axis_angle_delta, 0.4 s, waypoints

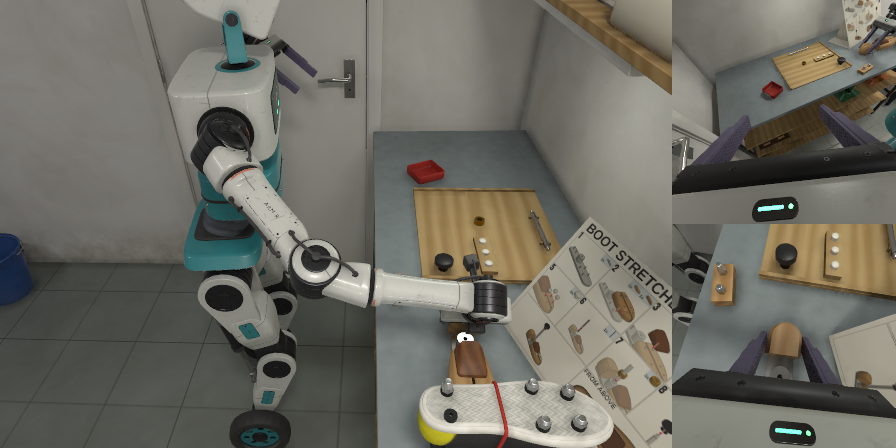R 535 -376 33, 8 56 -83, 99 -13 0, 62. L 203 377 321, 74 -32 -59, -41 -91 -2, 128. Base. Camera 248 -1067 843, 2 80 -60, 100 -5 -4

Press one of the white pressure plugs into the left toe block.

right position: 0.0 0.0 -0.2; rotation: -0.03 1.00 0.05 0.3; gripper: 7.7
left position: 0.1 0.0 0.0
base: 0.0 0.0 0.0
